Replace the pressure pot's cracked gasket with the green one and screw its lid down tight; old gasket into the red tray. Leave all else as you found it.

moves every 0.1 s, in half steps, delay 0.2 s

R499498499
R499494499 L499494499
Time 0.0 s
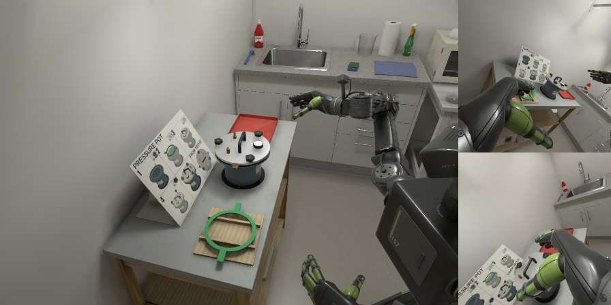C536 R551628490408539509508495600096t515488623i521606624m504606625r487607622l472604602e637643512 L555665357530531590593513465096t515512623i521394624m504394625r487393622l472396602e605703264

R500484500e500486500 L499484499e500486500
R501470499e500470500 L499470499e503470500
R500458497e500458500 L501458499e503458500
R499448499e500452497 L501450499e496454499
R499448499e501454496 L499450499e494454500
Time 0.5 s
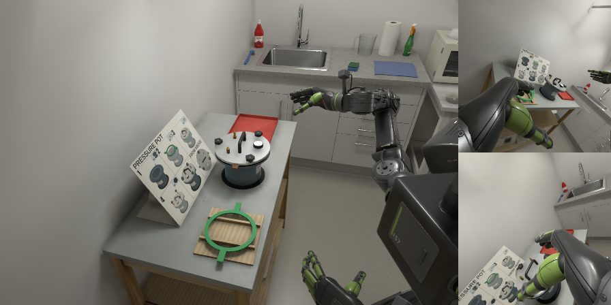C536 R551622490408539509508495600096t515488623i521606624m504606625r487607622l472604602e638637512 L555659357530531590593513465096t515512623i521394624m504394625r487393622l472396602e605697264

R500456497e501458499 L499456499e497458500
R499460499e500460500 L500458500e500460500
R500460500e499462501 L500460500e501462501
R501456499e499460501 L499458499e501460501
R500454497e500456500 L500456497e500456500
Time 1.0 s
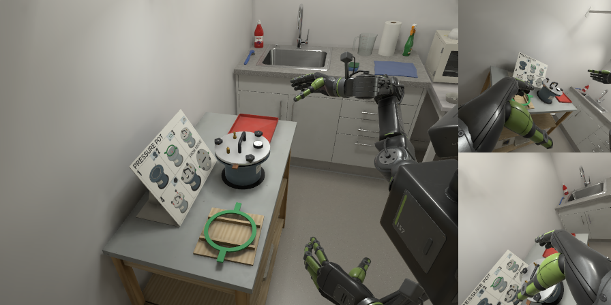C536 R551610491408539509508495600096t515488623i521606624m504606625r487607622l472604602e638627511 L555647357530531590593513465096t515512623i521394624m504394625r487393622l472396602e604687264

R499458499e500458500 L501458499e501458499
R500460500e500460500 L501460499e501460499
R501462499e499464501 L500464500e503462500
R501470499e499468504 L500472500e507468501
L501486499e507482501
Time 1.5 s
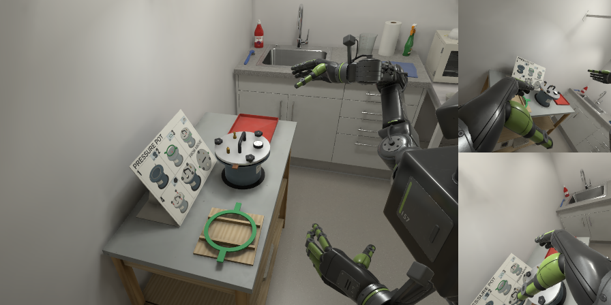C536 R551599491408539509508495600096t515488623i521606624m504606625r487607622l472604602e638616511 L555636357530531590593513465096t515512623i521394624m504394625r487393622l472396602e604676264

hold
R501498499
hold
hold
hold
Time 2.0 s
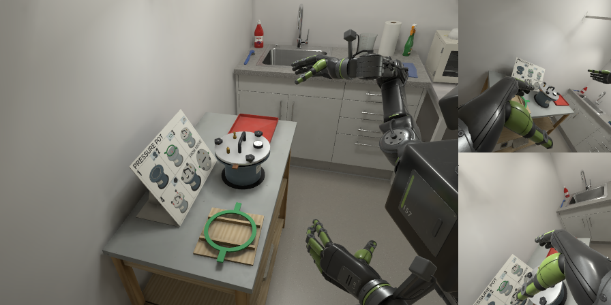C536 R551597490408539509508495600096t515488623i521606624m504606625r487607622l472604602e637612512 L555634357530531590593513465096t515512623i521394624m504394625r487393622l472396602e605672264

B499495499
B497485497
B495473494
B493462491
B491454489
L502496510 B489448488
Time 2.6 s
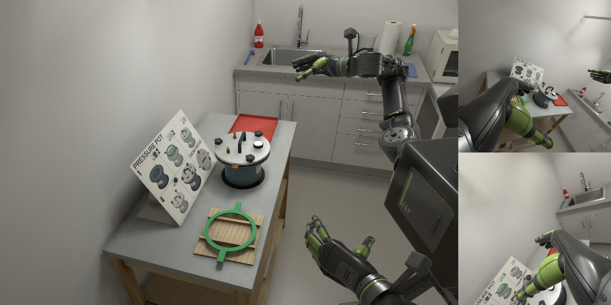C536 R552596495408539510509494599096t515488623i521606624m504606625r487607622l472604602e639612518 L555634362531530590592513464096t515512623i521394624m504394625r487393622l472396602e604671271

B489445487
B489446487
B490450489
B492456490
B493465492
